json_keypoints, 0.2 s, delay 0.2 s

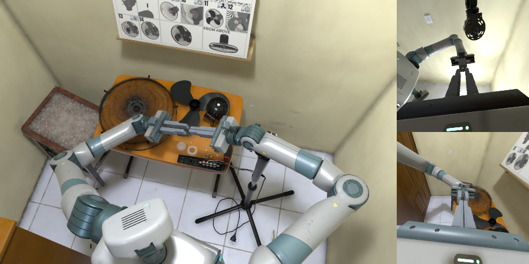R 525 116 1029, 0 87 -49, 100 0 -1, 1. L 524 158 1010, 0 -87 50, 100 1 0, 15. Base. Camera -2 -182 2259, 39 20 -90, 41 -91 -3
{"right": {"points": [525.3, 11.7, 1088.3, 514.4, 116.0, 1029.0, 535.4, 116.0, 1028.9]}, "left": {"points": [523.9, 261.7, 949.7, 541.7, 158.0, 1009.9, 507.0, 157.8, 1009.8]}, "base": [0.0, 0.0, 0.000]}

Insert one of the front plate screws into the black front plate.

{"right": {"points": [525.1, 11.4, 1088.2, 514.7, 115.7, 1029.0, 534.7, 115.7, 1028.8]}, "left": {"points": [524.8, 243.4, 956.8, 542.2, 139.3, 1016.4, 507.5, 139.4, 1016.6]}}
